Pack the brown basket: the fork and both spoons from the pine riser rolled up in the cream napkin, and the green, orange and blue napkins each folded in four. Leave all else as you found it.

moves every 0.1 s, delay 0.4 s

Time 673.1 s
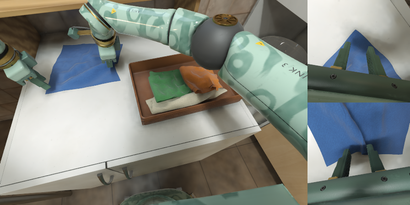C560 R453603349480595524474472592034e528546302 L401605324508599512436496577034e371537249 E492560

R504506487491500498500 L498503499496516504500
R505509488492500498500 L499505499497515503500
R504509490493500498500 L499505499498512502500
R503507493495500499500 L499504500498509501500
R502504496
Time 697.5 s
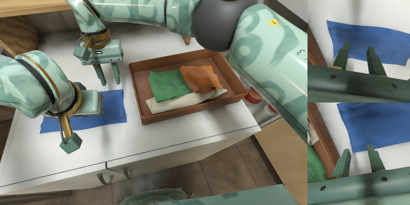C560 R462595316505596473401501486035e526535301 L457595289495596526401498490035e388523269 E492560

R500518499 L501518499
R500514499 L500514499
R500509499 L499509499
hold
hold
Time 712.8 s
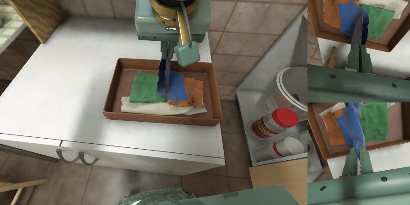C560 R509562335499597477400500507007e568513305 L507561310502595531400500506002e435498281 E492560

R484515501 L484514500
R485515501 L485515500
R485514501 L485515501
R485515500 L485515501
R485515500 L485515500
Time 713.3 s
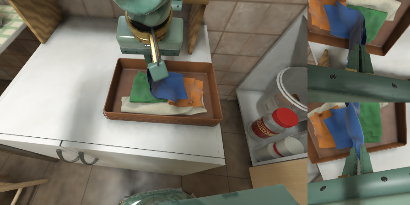C560 R499570335498597477400500507007e561517307 L497570311502595531400500507002e426503282 E492560

R488512500 L487512500
R491508500 L491509499
R495504500 L496505499
hold
hold
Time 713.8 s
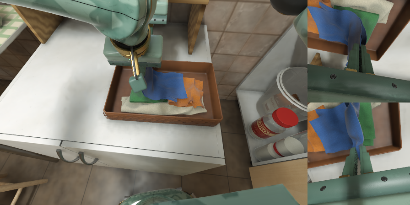C560 R491579336498597477400500507007e553523307 L489578312502595531400500506002e419508282 E492560

hold
hold
R496502499 L495501500
R491504500 L490503500
R487504500 L486504500
R486503500 L486504500
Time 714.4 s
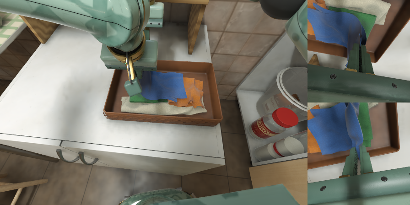C560 R489580336498597477400500507007e550524307 L488580312502595531400500506002e417509282 E492560

R486503500 L486503500
R486504500 L486503499
R485504500 L485503500
R486503500 L486503500
R487502500 L487503500
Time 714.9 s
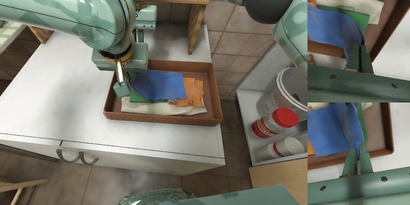C560 R484582336498597477400500507007e545526307 L482582312502595531400500507002e412511281 E492560

R489501500 L489502499
R493500500 L493500499
hold
hold
hold
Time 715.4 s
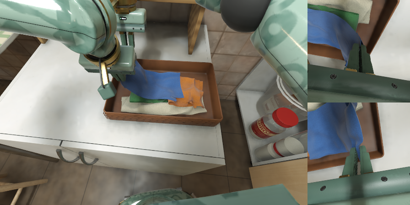C560 R476584336498597476400500507007e536528305 L475584312502595531400500506002e405513279 E492560

hold
hold
R507498499 L506498499501501500500
R514498499 L513497499
R521497498500501500500 L521497499500501500500
R525498498 L525497499
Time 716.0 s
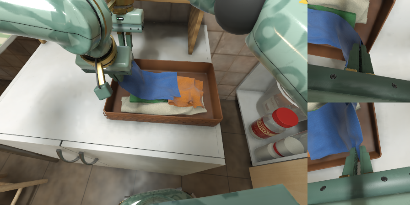C560 R475584336498597477400500507007e533528304 L474584312502595531400500506002e404513278 E492560

R526500498 L526499499
R526503498 L526502498
R526506498 L526505497
R526507498 L526506498
R524508498 L524506498
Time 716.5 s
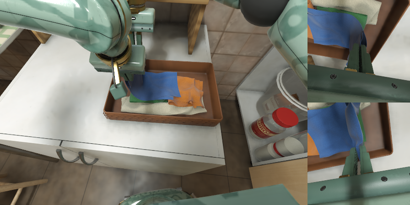C560 R485584336498597477400500508007e543527307 L483583312502595531400500508002e411512281 E492560

R522508498 L522507498e520508507
R521509498 L520509498
R520510498 L520510499
R519511498 L519509499
R517511498 L517510498
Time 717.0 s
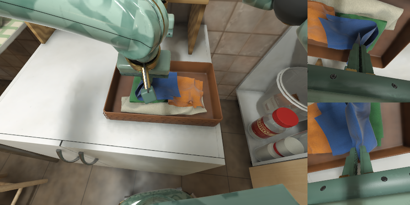C560 R498588336498597477400500508007e558527308 L496586311502595531400500508002e424512285 E492560

R515510498 L514510498
R513510498 L513509498
R512509498 L512509498
R511510498 L511509498
R507510499 L507509498
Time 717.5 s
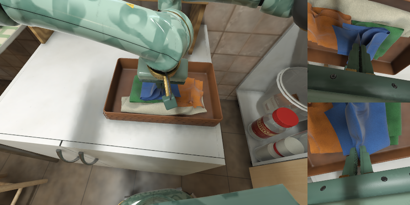C560 R507593335498597477400500508007e568530308 L505591311502595531400500508002e434516288 E492560

R502510499 L503509499
R499509499 L499509500
R498508499 L497509500
R497507500 L497508500
R497507500 L497507499
